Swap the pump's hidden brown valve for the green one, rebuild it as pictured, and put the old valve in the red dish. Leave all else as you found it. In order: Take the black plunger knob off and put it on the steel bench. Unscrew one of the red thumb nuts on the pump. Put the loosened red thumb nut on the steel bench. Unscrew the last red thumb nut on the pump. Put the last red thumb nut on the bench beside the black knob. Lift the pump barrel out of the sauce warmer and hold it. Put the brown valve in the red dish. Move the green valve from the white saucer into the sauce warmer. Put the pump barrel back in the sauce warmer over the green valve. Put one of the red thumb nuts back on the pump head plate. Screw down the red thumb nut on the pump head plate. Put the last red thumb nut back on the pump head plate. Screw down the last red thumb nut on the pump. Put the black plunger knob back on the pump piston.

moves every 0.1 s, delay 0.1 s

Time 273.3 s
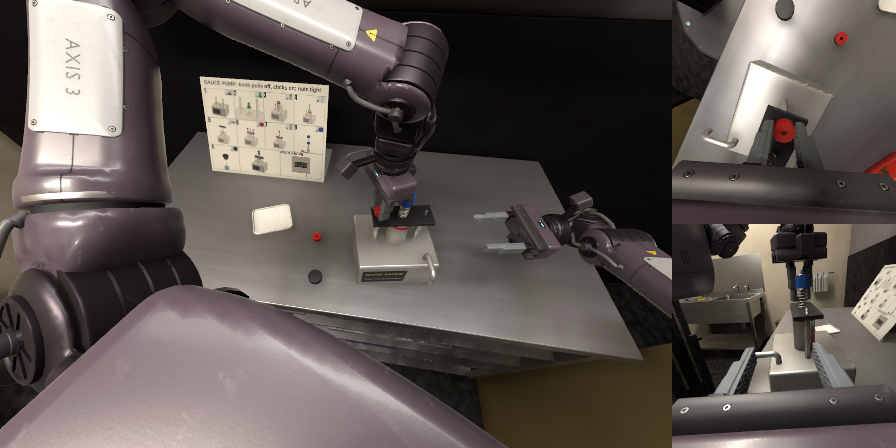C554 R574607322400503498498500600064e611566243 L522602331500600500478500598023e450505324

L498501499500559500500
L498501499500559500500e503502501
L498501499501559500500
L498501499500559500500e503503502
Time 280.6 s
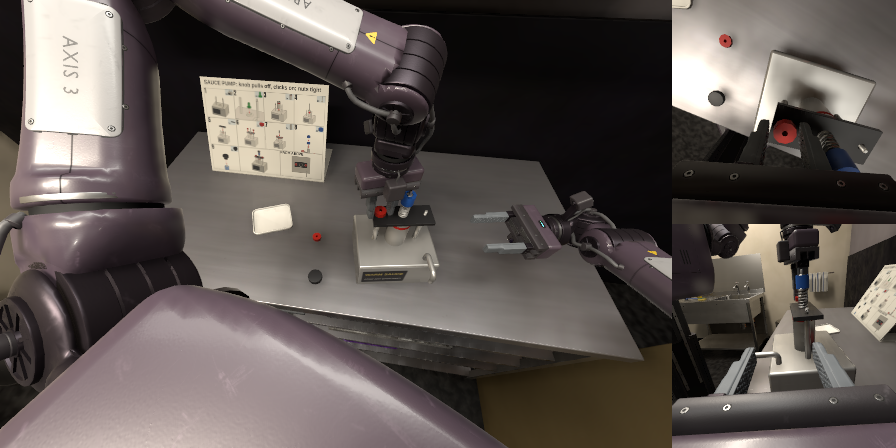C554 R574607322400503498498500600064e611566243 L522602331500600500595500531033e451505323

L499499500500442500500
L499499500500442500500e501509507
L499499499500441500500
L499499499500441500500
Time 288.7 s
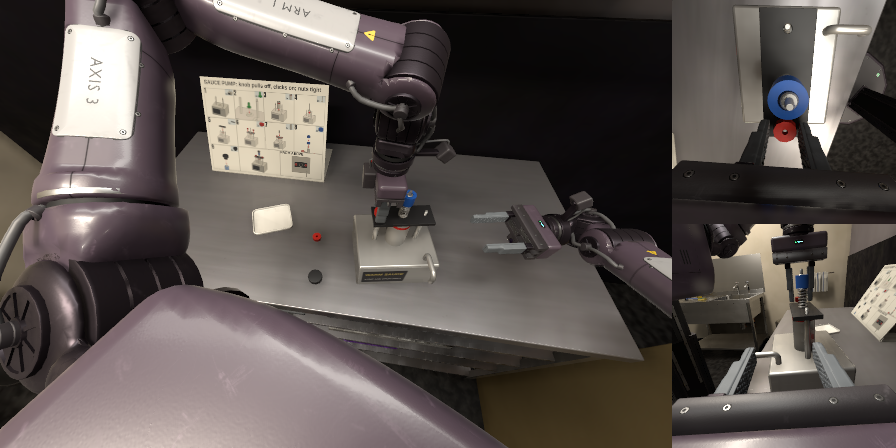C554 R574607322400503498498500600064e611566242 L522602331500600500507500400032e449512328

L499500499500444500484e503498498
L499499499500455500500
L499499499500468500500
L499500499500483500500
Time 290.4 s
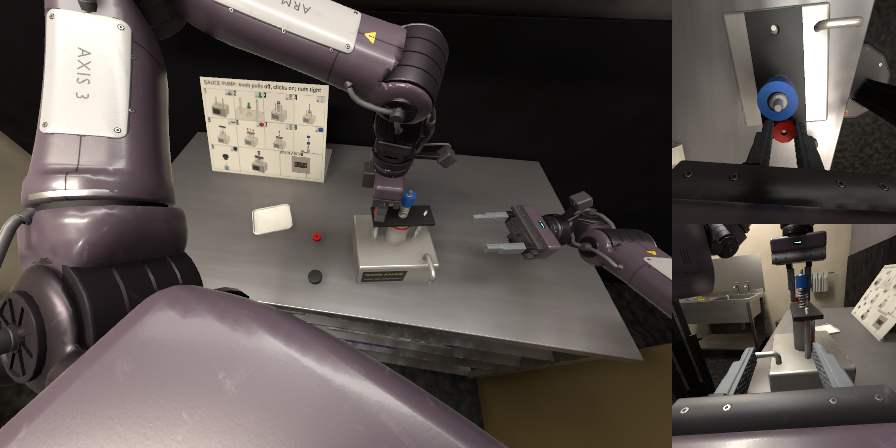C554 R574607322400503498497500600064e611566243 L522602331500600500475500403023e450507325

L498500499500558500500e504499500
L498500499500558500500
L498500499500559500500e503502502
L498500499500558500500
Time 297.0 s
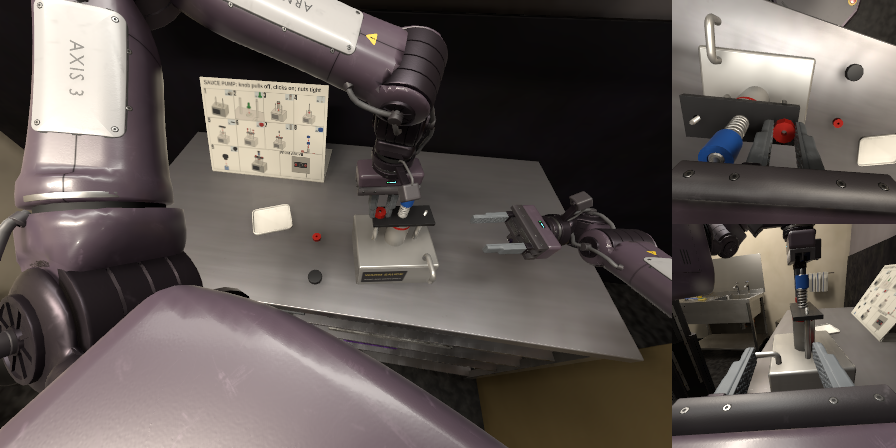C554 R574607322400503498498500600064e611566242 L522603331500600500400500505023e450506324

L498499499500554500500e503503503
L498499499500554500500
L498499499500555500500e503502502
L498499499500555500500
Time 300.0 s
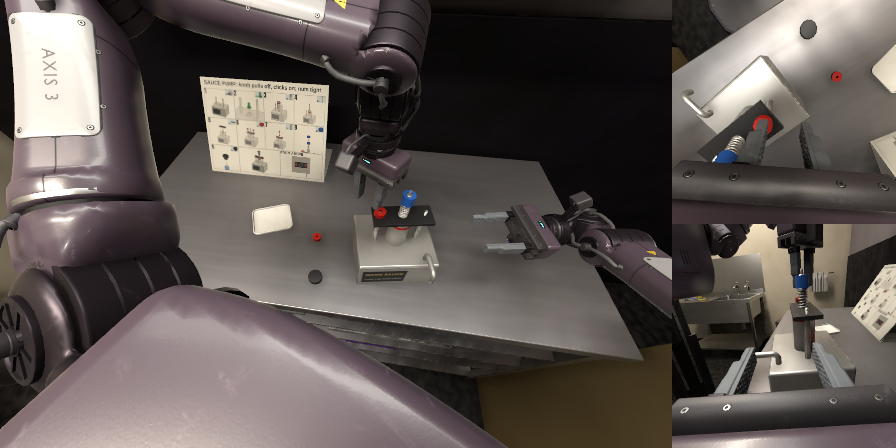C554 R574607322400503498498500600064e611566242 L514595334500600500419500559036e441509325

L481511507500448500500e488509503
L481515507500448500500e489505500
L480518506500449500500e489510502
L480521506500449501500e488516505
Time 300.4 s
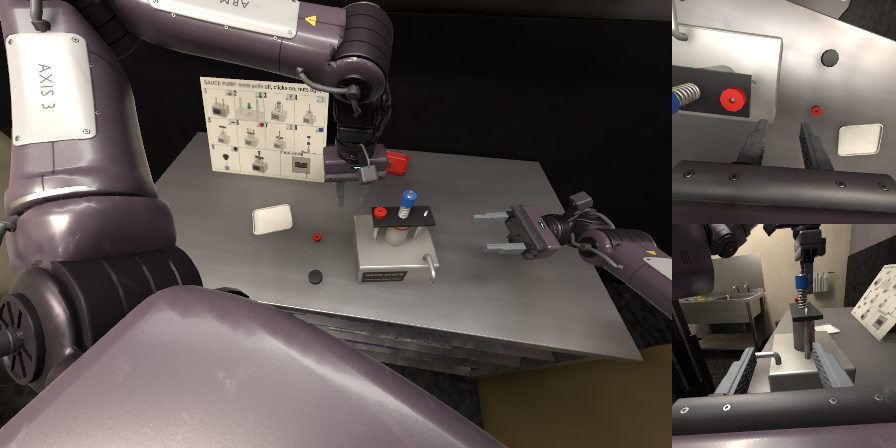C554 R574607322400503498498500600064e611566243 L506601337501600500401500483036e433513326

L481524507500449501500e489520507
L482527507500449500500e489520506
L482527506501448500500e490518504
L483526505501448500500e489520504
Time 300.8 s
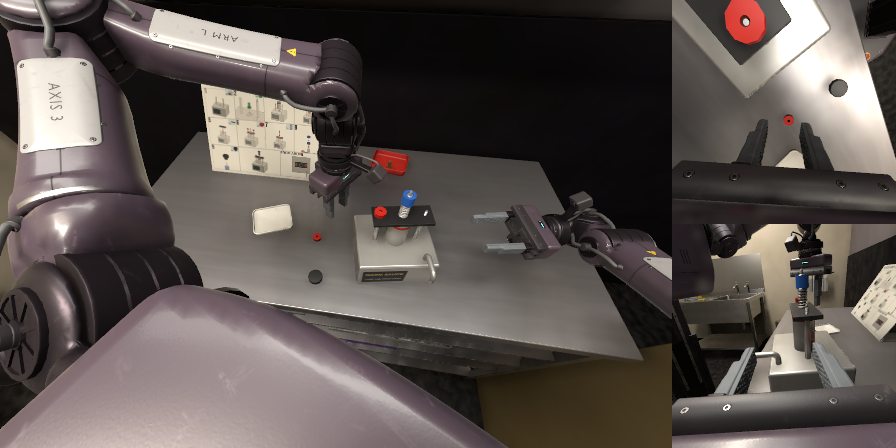C554 R574607322400503498498500600064e611566242 L497612341500600500442500418036e427522328

L484525505500449500500e489521504
L485524505500449500500
L486524505500449500500
L487524505500448500500
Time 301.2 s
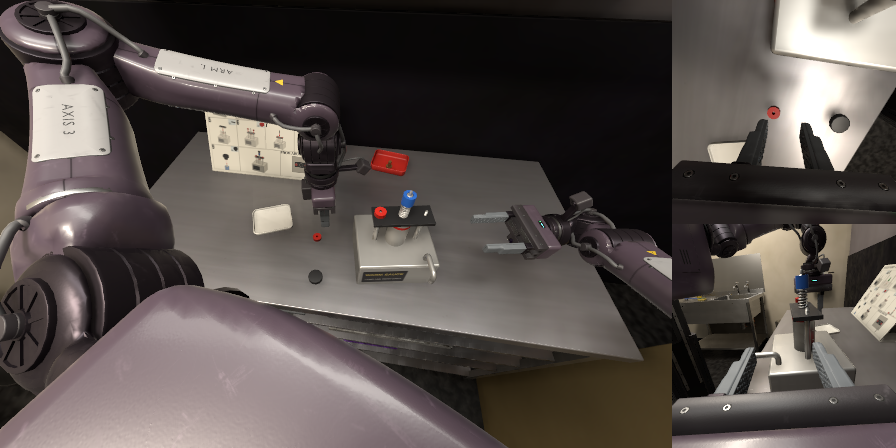C554 R574607322400503498498500600064e611566242 L490624344500600500518500402036e422531329

L487524504500449500500e496512501
L490524503500451500500
L493523502501455500500
L496519500501469500500
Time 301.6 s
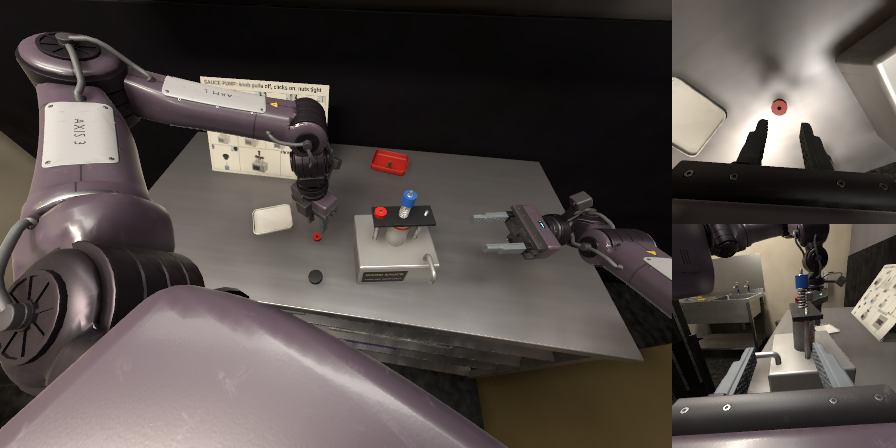C554 R574607322400503498498500600064e611566242 L485635346500600500582500443036e419537330

L499514499500484499500
L500507499500493500500
hold
hold
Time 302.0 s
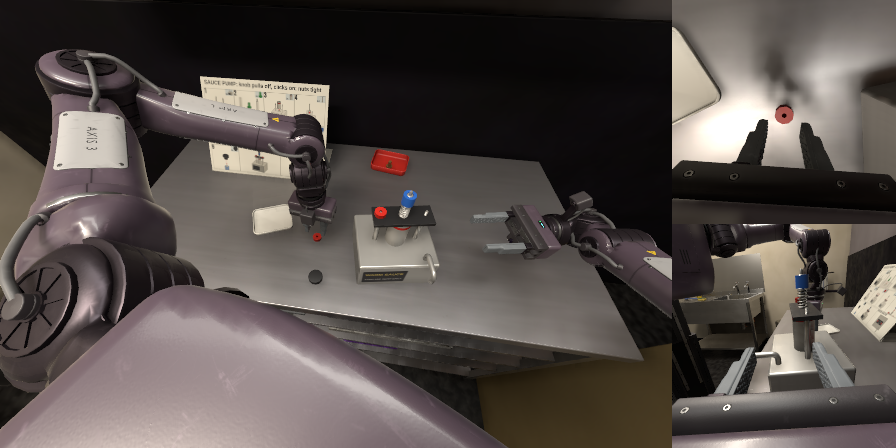C554 R574607322400503498498500600064e611566242 L484642346500600500596500472036e419541330

L500499498
hold
hold
L500499498
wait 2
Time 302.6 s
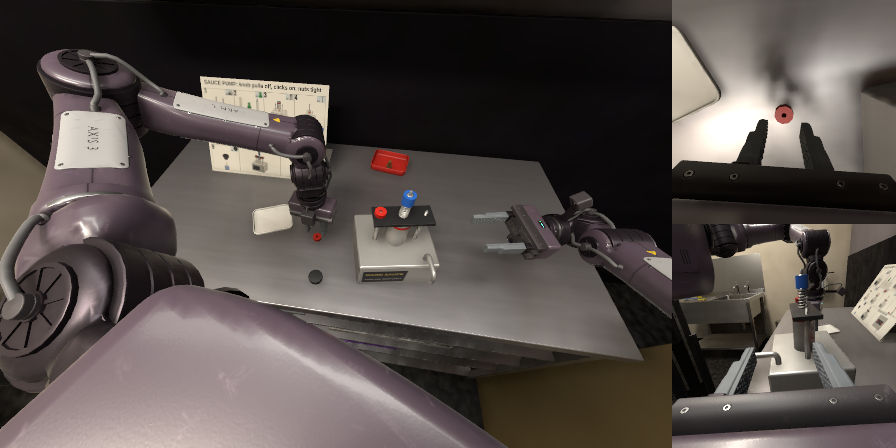C554 R574607322400503498498500600064e611566242 L484642346500600500596500472036e419541330

L501506500e503508503
L501513502500501499500e502515503
L500516502
L500515501
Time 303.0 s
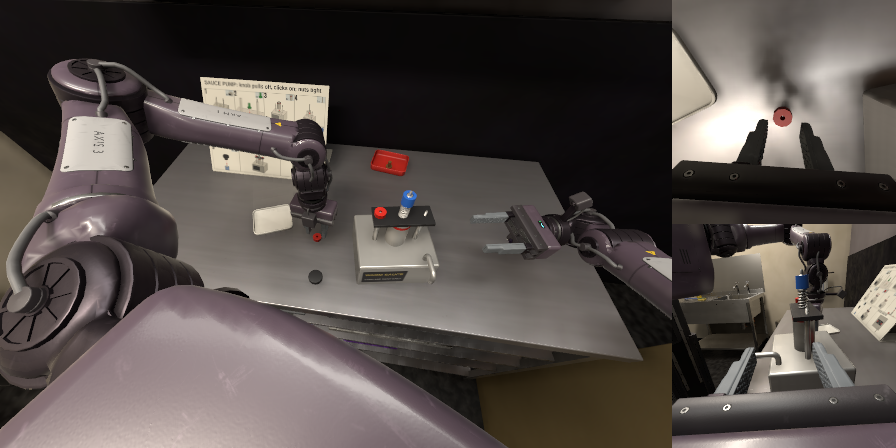C554 R574607322400503498498500600064e611566243 L484645347500600500596500471036e419544331

L499513499e505509503
L500511499e502510502
L500506498e504506502
Le502504501
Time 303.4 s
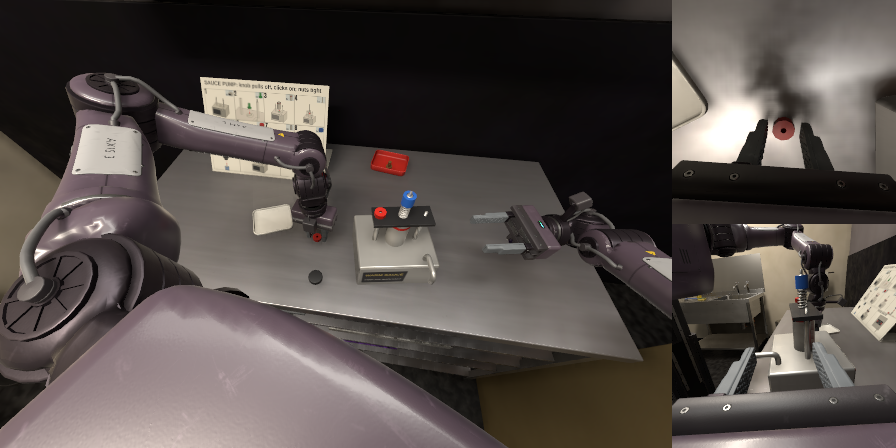C554 R574608322400503498498500600064e611566243 L484651347501600500596499471036e420548332

hold
L499500499500500500480
L500499499
hold
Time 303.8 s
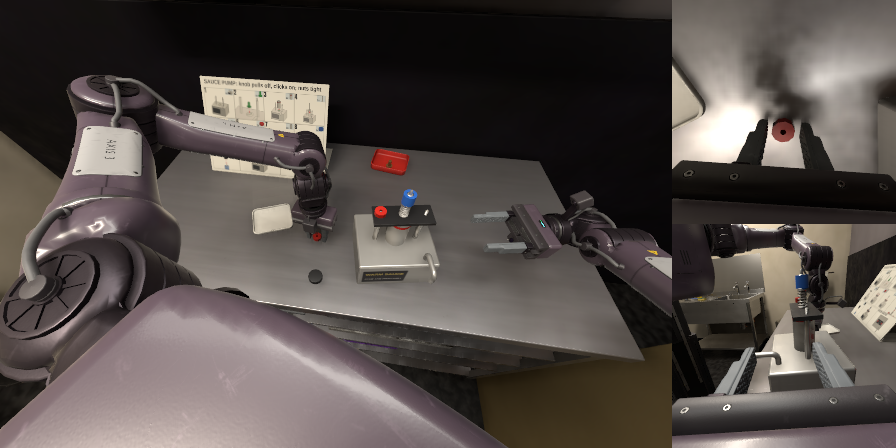C554 R574607322400503498498500600064e611566242 L484651347501600500596499471036e419548331

hold
hold
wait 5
L500499500
hold
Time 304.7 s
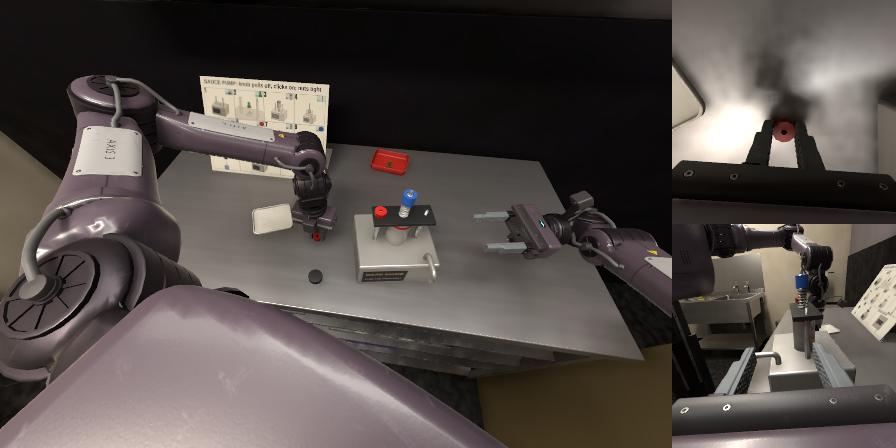C554 R574607322400503498498500600064e611566242 L484651347501600500596499471024e419548331

hold
hold
L500489499
L502476499500501500500
L511463499500503500500
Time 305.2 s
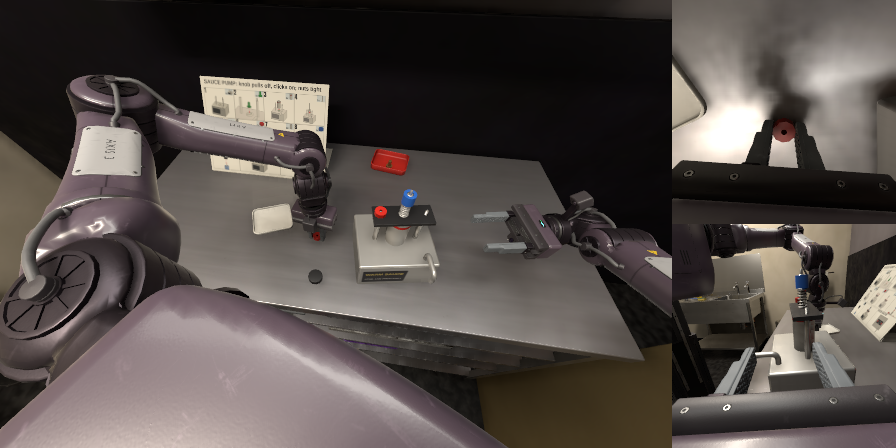C554 R574607322400503498498500600064e611566242 L484649347501600500596499471024e419548331

L522453499500504500500e517481506
L532448499500507501500e528470509
L538448499500510501500e536461508
L540448499500510500500e539457503
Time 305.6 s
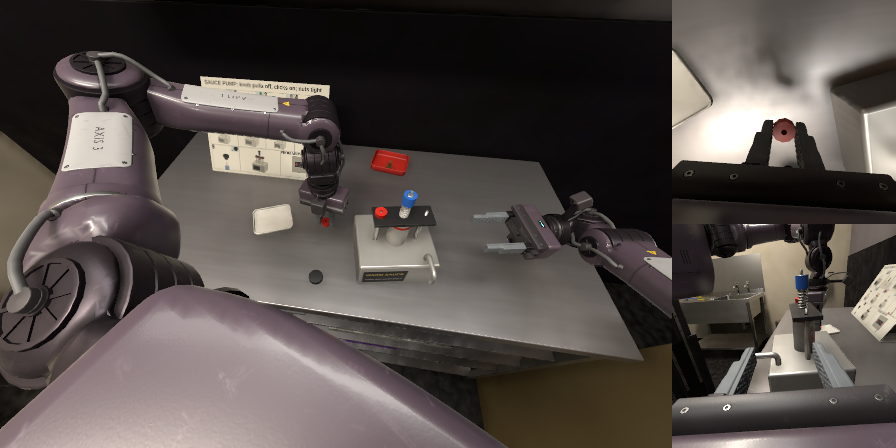C554 R574607322400503498498500600064e611566243 L494631348501600500593499464024e424540333

L541449500500508500500e541459499
L543451498500507500500e545459494
L546455496500507500500e547464491
L551461492500508500500e551468488
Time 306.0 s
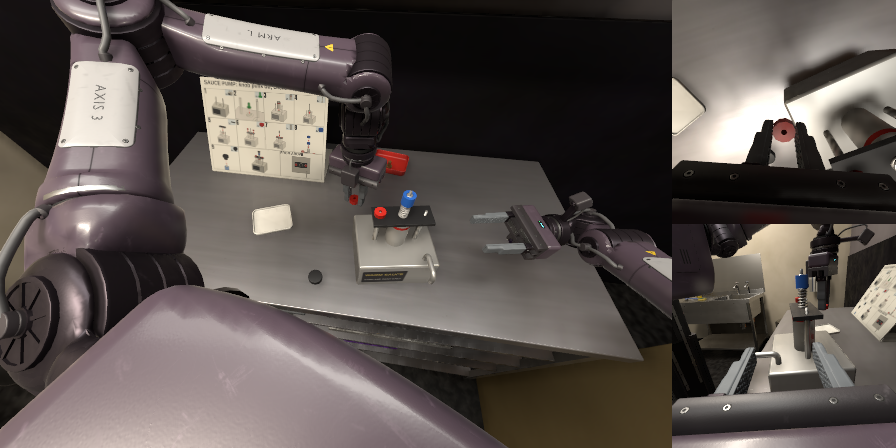C554 R574607322400503497497500600064e611566242 L512608348500600500588500452024e441521332

L554468488500511500500e554474485
L553473480500514500500e552482484
L549477473500515499500e546488484
L536483471500513499500
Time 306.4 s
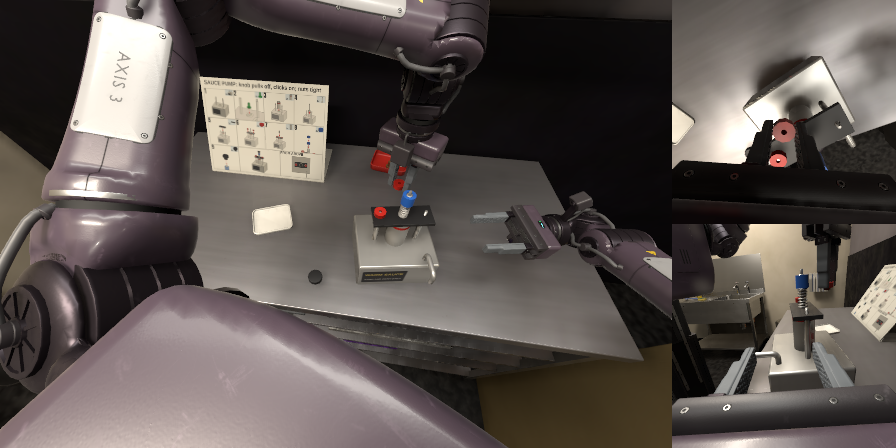C554 R574607322400503498498500600064e611566242 L535593342500600500579500438024e463509325

L521490473500511499500
L508502484500508499500
L501510494500505500500
L498509499
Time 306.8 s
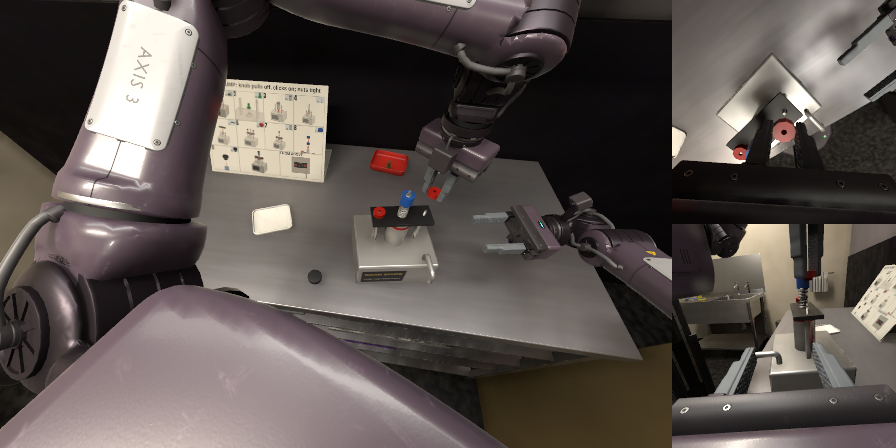C554 R574607322400503498498500600064e610566243 L547590332500600500567500426024e472507322

hold
hold
hold
hold
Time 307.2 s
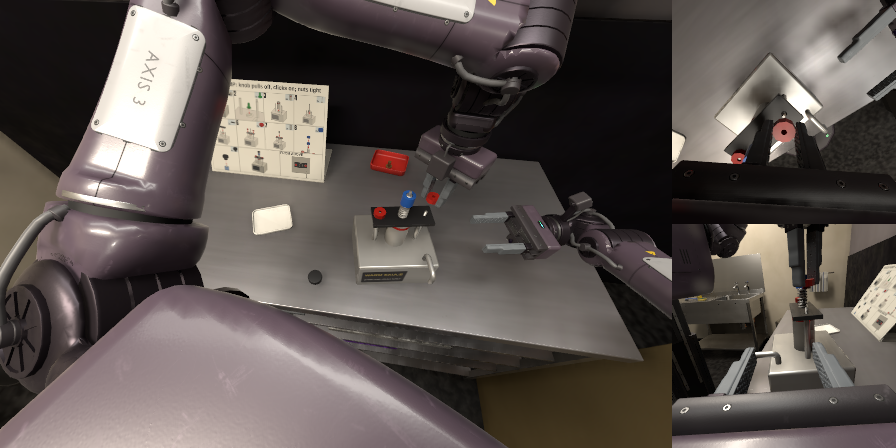C554 R574608322400503498498500600064e611566242 L547592332500600500565500424024e472508322

hold
L498500500
L497500500
L497500500
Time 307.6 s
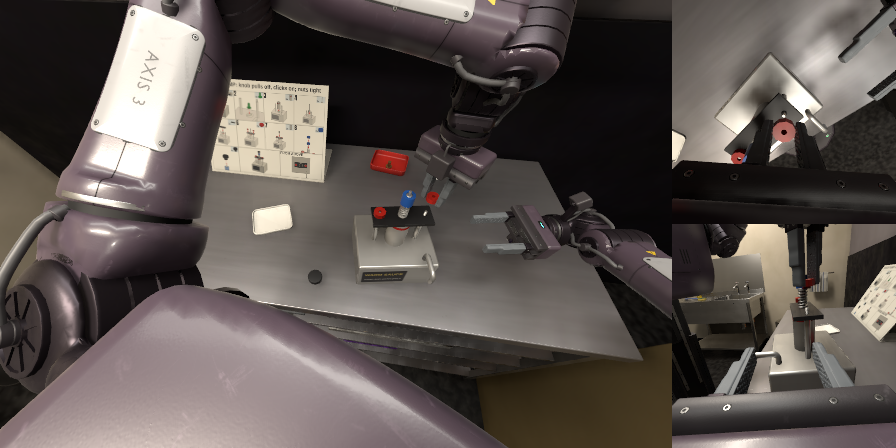C554 R574608322400503498498500600064e611566243 L547592332500600500565500424024e472508322

hold
hold
hold
L499509499
L499518498
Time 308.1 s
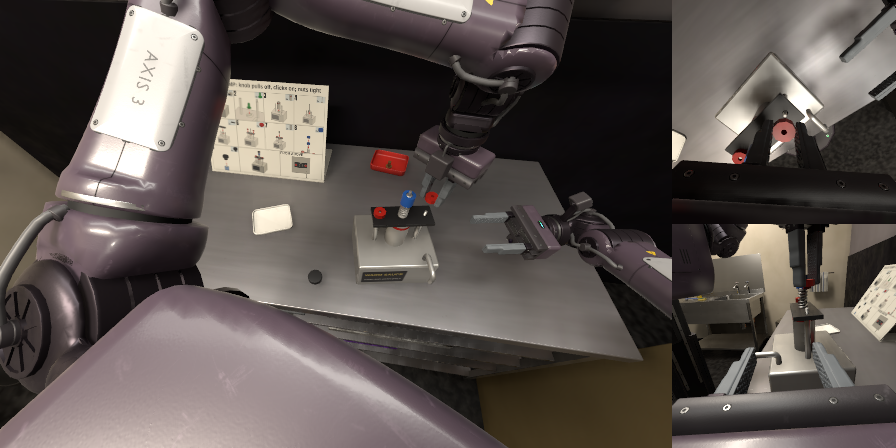C554 R574608322400503498498500600064e611566243 L546592332500600500565500424024e472508322

L499517499
L499513499
L499511499
L498509499
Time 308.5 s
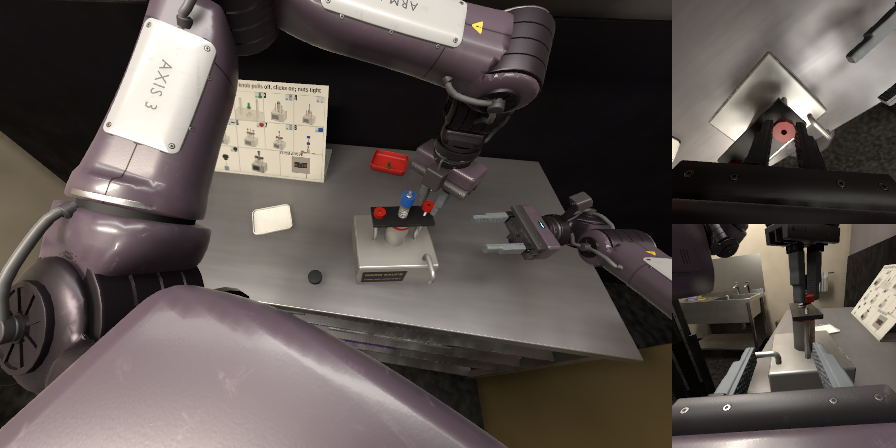C554 R574608322400503498498500600064e611566242 L546599332500600500565500424024e473511324

L498505499
hold
L499500499500500500490
Le503499498
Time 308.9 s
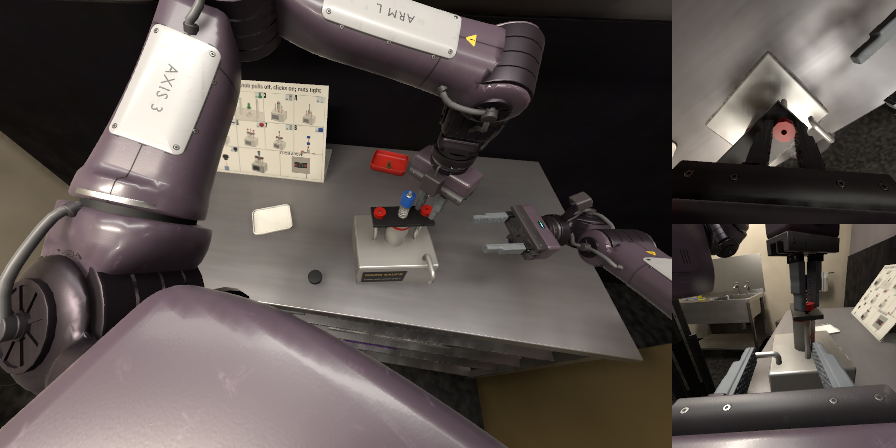C554 R574608322400503498498500600064e611566242 L546602332500600500566500424024e473513325

hold
hold
hold
hold
L499500499500514500500
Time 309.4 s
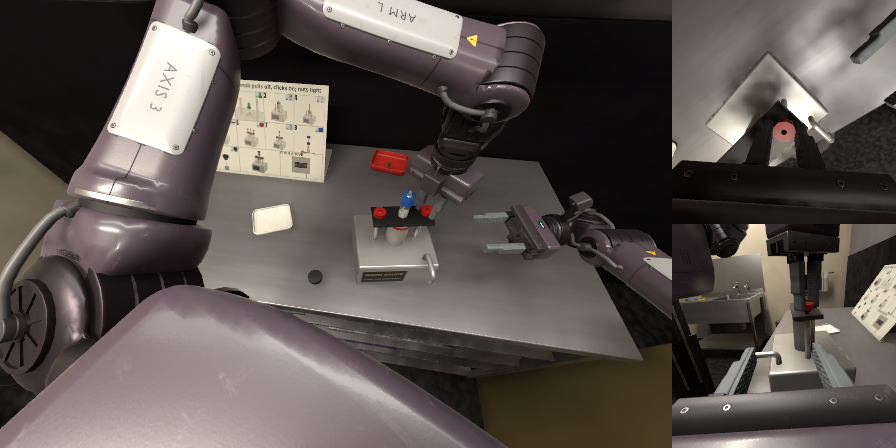C554 R574607322400503498498500600064e611566243 L547602332500600500566500424024e474512325

L499500499500529500500
L499500499500542500500e504491492
L499500499501553500500
L499500499501558500500
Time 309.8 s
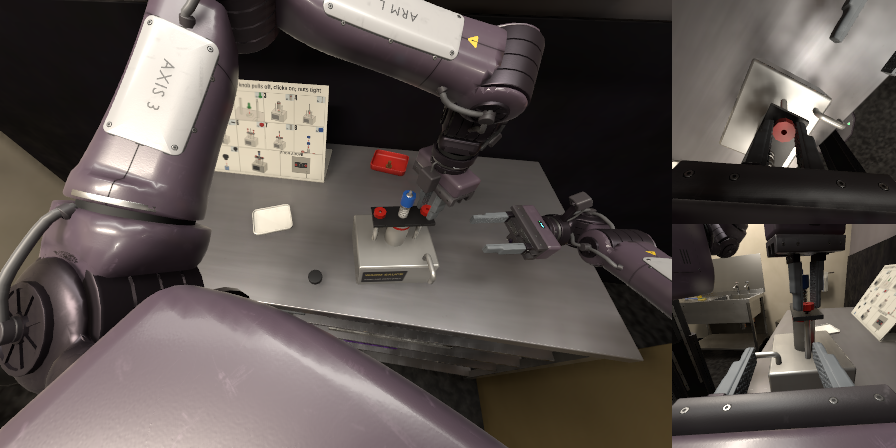C554 R574607322400503498498500600064e611566242 L547602332500600500531500405024e474509323

L499500499500558500500e506488488
L499500499500558500500
L499500499501558500500
L499500499501558500500
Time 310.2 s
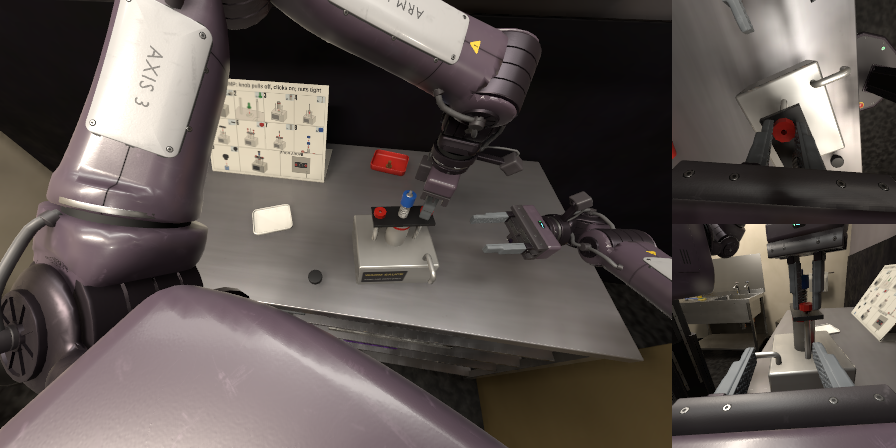C554 R574607322400503498498500600064e611566243 L547602332500600500446500416024e475503318

L499500499500559500500e503500498
L499500499500559499500e502504503
L499500498500558499500e502501500
L498500498500558500500e503501500
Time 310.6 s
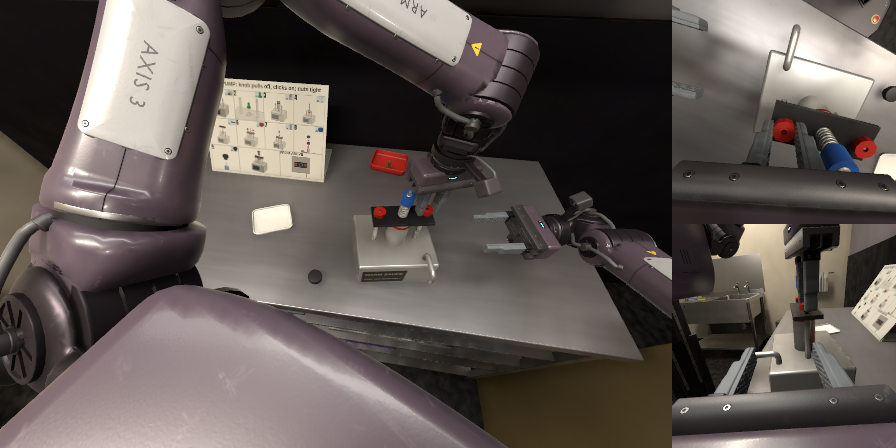C554 R574607322400503498498500600064e611566242 L547602332500600500400500491024e475501316

L498501498501558500500e502504503
L498501498500558499500e502503502
L498501499500558500500e503501500
L498501499500558500500e503502501
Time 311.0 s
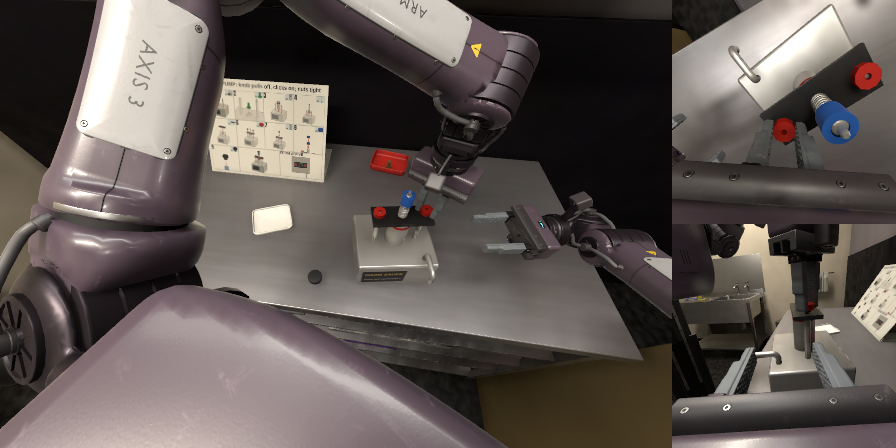C554 R574607322400503498498500600064e611566242 L547602332500600500430500572024e475501315

L498501499500558500500e502504503
L498501499500558500500e503503501
L498501499500558500500e503503501
L498501499500558500500e504503501
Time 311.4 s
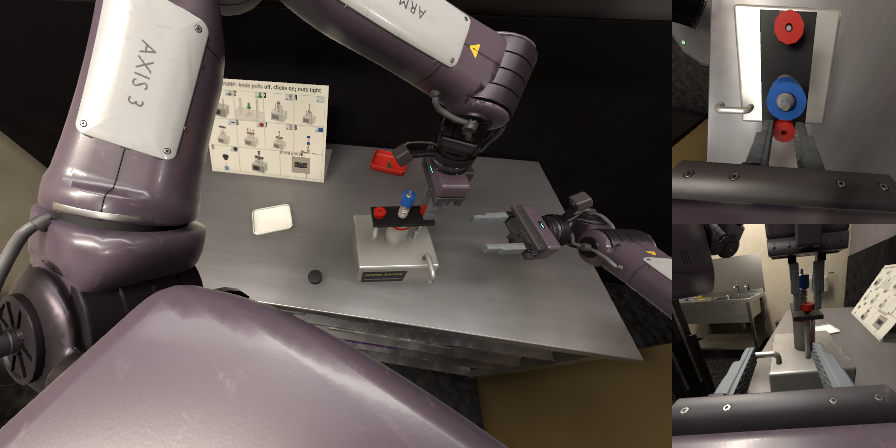C554 R574607322400503498498500600064e611566243 L547602332501600500513500599024e475501315

L498501499500558500500e504503501
L498501499501559500500e504502500
L498501499501556500500e504501499
L498501499500541500500
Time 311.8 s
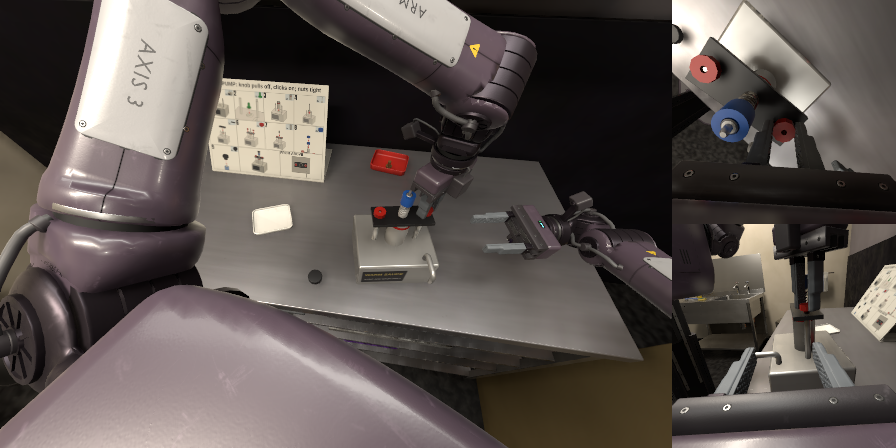C554 R574607322400503498498500600064e611566243 L547602332501600500586500552024e476501315

L498501499500524500510
L498501499500509500508
L498501499500495500500
L499501499500473500500e499514514
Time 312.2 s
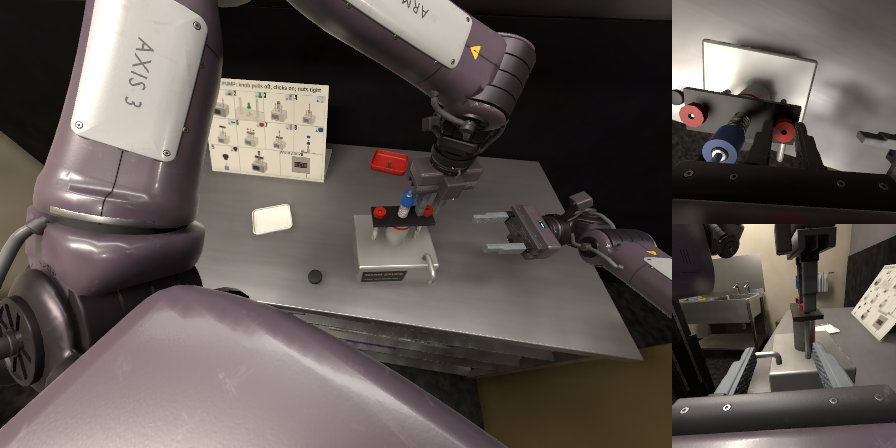C554 R574607322400503498498500600064e611566243 L547602332500600500599500512024e476500314

L499499500500452500500
L498499501500443500500
L498499500500441500500
L498499499500441500500
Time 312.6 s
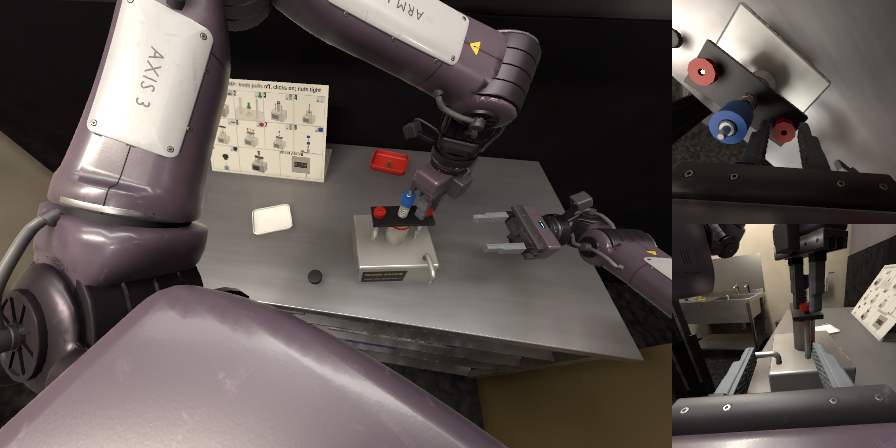C554 R574607322400503498498500600064e611566242 L547602332500600500574500567032e475505319

L499499499500442500500
L499499499500442500500e501511508
L499500499500442500500
L498500499500442500500e501511506
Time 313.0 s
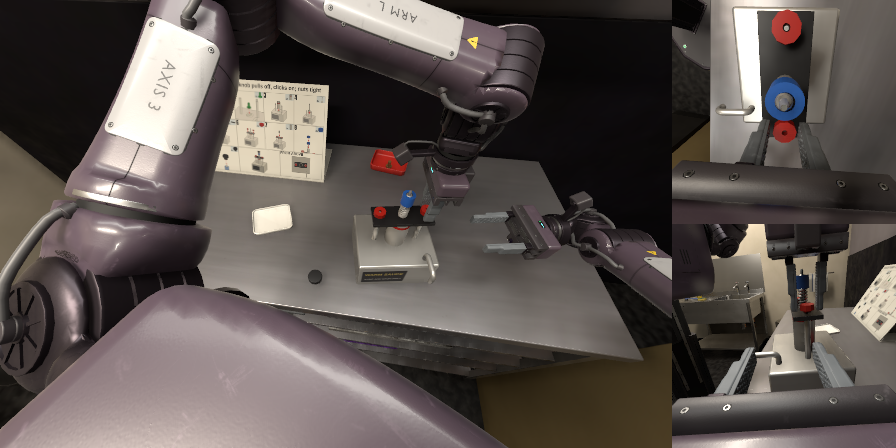C554 R574607322400503498498500600064e611566242 L547602332500600500493500600032e474511324

L498500500500442500500e502507503
L498499499500442500500e503501500
L499499499500442500500e503499498
L499499499500442500500e503502500
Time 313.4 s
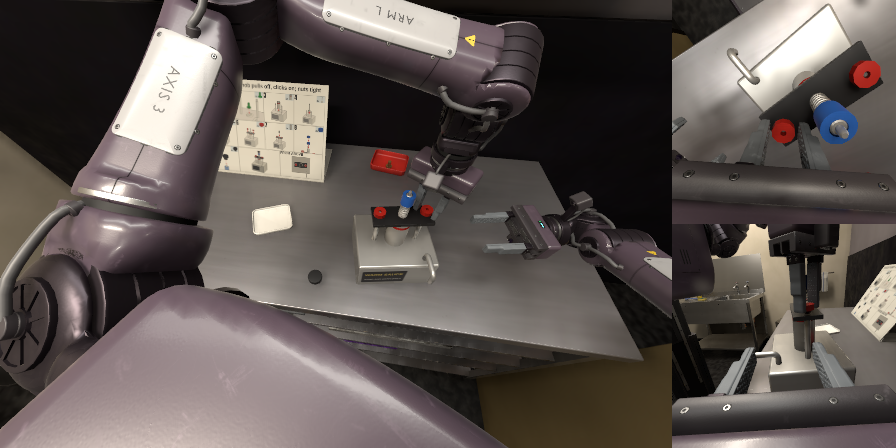C554 R574607322400503498498500600064e611566242 L546602332500600500418500557032e473513326

L499499499500442500500e503501500
L498500499500441500500e503501500
L498500499500442500500e503501499
L498500499500442500500e503501499
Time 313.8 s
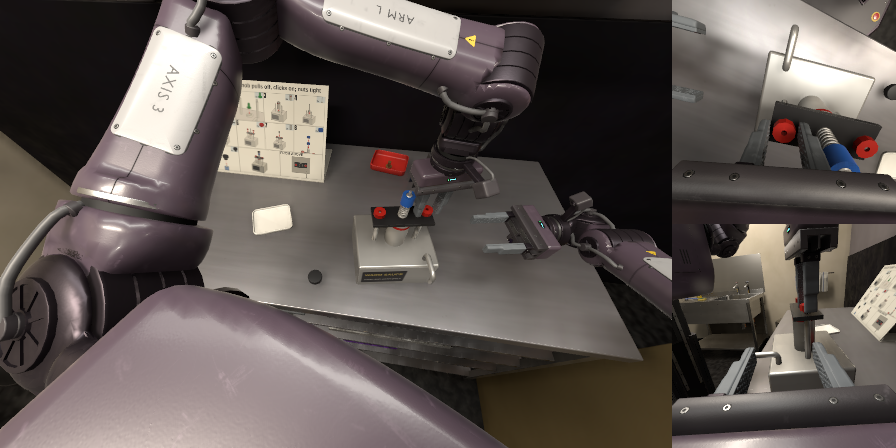C554 R574607322400503498498500600064e611566243 L546602332500600500404500471032e473513326

L499499499500442500500e503502500
L499499499500442500500e503501500
L499500500500442500500e503503501
L498500500500442500500e502501500
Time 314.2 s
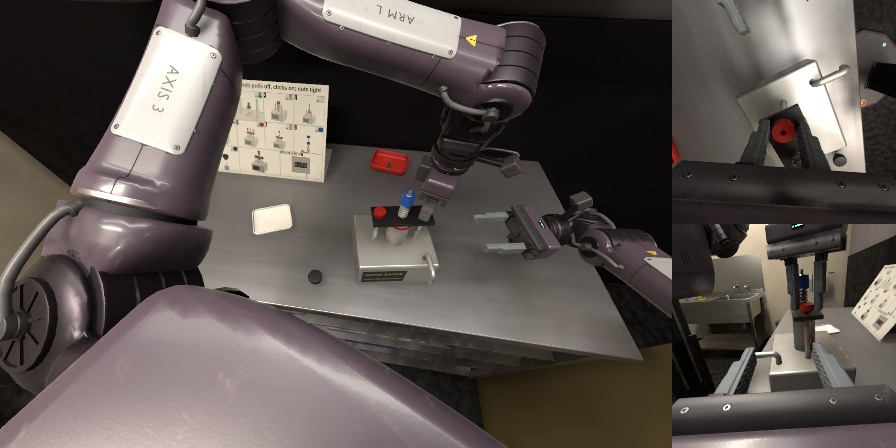C554 R574607322400503498498500600064e611566242 L547602332500600500463500407032e473513326

L498499499499441499500e502501500
L499499499500441499500e502501500
L499500499500444500484
L499499499499456500500e503509504
